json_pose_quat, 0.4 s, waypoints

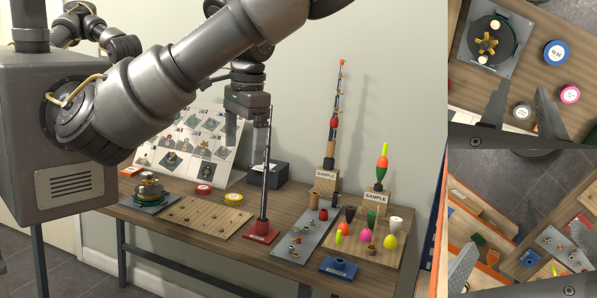R 355 -269 314, -1 0 -100, 26 97 0, 110. L 383 281 177, 0 -1 -100, -54 84 -1, 30. Camera -159 -835 561, 60 73 -31, 78 -62 4
{"right": {"position": [0.355, -0.269, 0.314], "rotation": [0.002, -0.131, -0.991, 0.002], "gripper": 0.110}, "left": {"position": [0.383, 0.281, 0.177], "rotation": [0.001, 0.282, -0.959, 0.003], "gripper": 0.030}}

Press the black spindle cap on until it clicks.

{"done": true}
